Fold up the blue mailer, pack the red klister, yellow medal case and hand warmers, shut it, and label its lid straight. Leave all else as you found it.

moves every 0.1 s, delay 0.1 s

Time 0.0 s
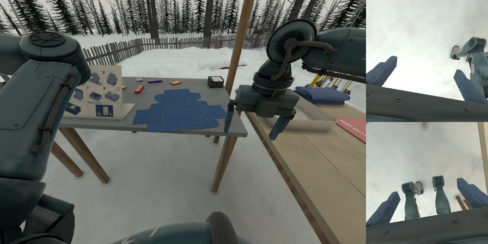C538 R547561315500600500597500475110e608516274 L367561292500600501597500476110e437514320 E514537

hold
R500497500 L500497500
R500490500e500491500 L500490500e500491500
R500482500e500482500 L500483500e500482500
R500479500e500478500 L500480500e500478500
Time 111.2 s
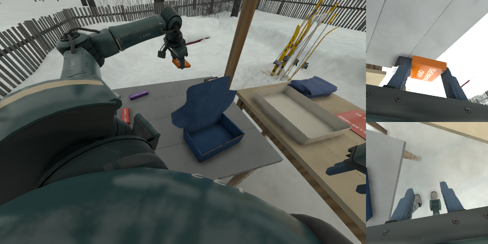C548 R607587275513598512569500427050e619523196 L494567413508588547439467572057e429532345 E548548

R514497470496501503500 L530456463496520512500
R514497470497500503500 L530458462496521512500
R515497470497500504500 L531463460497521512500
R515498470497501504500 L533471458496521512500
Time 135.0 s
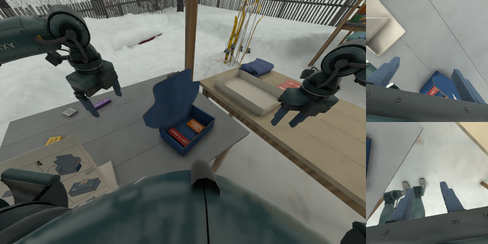C549 R587583320500600501599500487050e630527258 L431571332489599504531499595100e381525286 E507549

L439509514500492501500
L439513511500492501500
L439517508500492501500
L440520506500492501500
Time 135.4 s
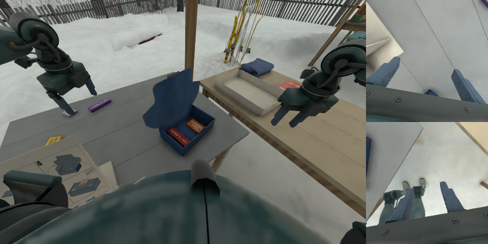C549 R587583320500600501599500488050e630527258 L405576337488599502519500598100e373531274 E507549

L440522505500492501500
L439522505501491501500
L439523505501491501500
L441524504500492501500
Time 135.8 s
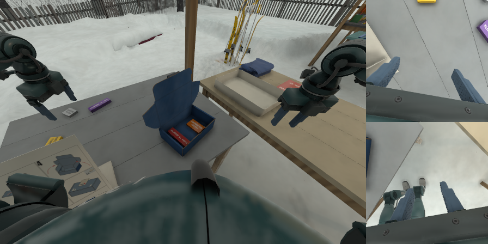C549 R587583320500600501599500487050e630527258 L379585338488599501506500600100e370536266 E507549

L443528502500492501500
L448532499500492501500
L452538496501492501500
L456544493501492501500
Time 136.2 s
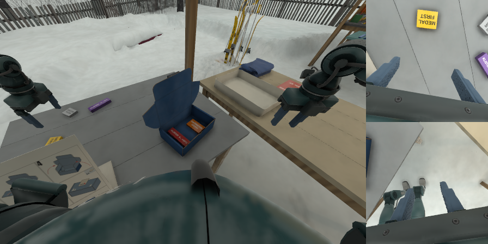C549 R587583320500600501599500487050e630527258 L355598338487599499494500600100e370538265 E507549

L459547491500492500500e502502507
L464545491500493500500e503502511
L478529494501496501500e502503508
Le500502503
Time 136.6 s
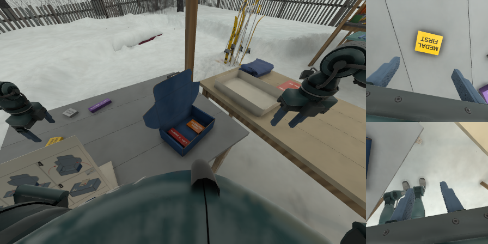C549 R587584320500600501599500488050e630527258 L338617333486599497483500599100e371540267 E507549

hold
hold
hold
hold
L501501500
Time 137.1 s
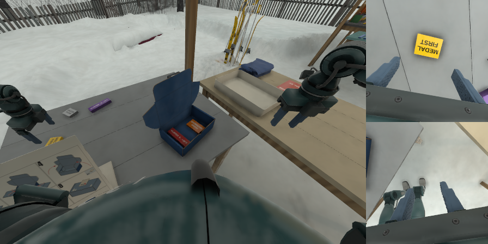C549 R587583320500600501599500487050e630528258 L338618333486599498483499599100e371540268 E507549

hold
hold
hold
L491518499
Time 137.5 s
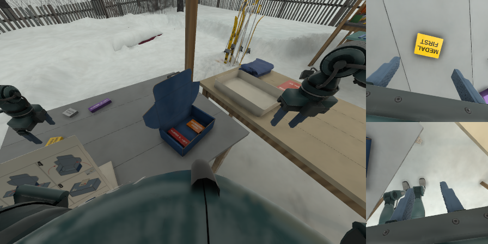C549 R587583320500600501599500487050e630528258 L338618333486599498483499599100e371540268 E507549

L482537498500499499500
L480544497
L484540497
L492533498
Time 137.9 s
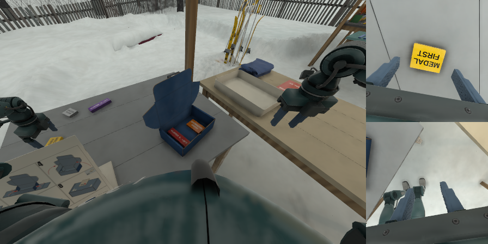C549 R587583319500600500599500488050e630528258 L332632332486599498482500598100e373544274 E507549

L497527499
L500516500
hold
hold
